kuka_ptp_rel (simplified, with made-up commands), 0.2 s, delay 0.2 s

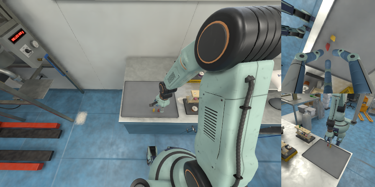R joints -12 29 129 -7 15 18, 347 78 97, 0 -1 -100, 100 1 0, 28, tips 0 -22 147, 19 11 147, -19 11 147. Torso joints 286. Base. Camera 41 212 781, 52 2 -86, 3 -100 0

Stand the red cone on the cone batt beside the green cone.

PTP_REL {A1 -0.07, A2 0.11, A3 -0.18, A4 0.00, A5 0.08, A6 0.06}
GRIP(27.6)
